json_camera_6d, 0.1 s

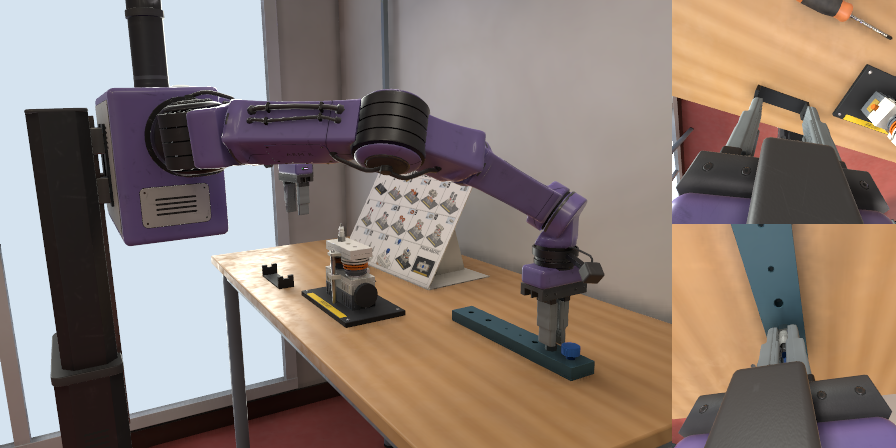R 355 184 911, 4 98 19, 91 -11 40, 10. L -101 -40 1444, 4 98 20, 58 14 -81, 50. Base. Camera 416, -4 -98 -19
{"right": {"position": [0.355, 0.184, 0.911], "rotation": [-0.419, -0.156, 0.895, 0.907, -0.115, 0.405], "gripper": 0.010}, "left": {"position": [-0.101, -0.040, 1.444], "rotation": [0.816, -0.143, 0.559, 0.576, 0.140, -0.805], "gripper": 0.050}, "base": [0.000, 0.000, 0.000]}

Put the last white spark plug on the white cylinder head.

{"right": {"position": [0.352, 0.166, 0.909], "rotation": [-0.442, -0.153, 0.884, 0.896, -0.119, 0.428], "gripper": 0.000}, "left": {"position": [-0.101, -0.040, 1.445], "rotation": [0.816, -0.143, 0.559, 0.576, 0.140, -0.805], "gripper": 0.050}, "base": [0.000, 0.000, 0.000]}
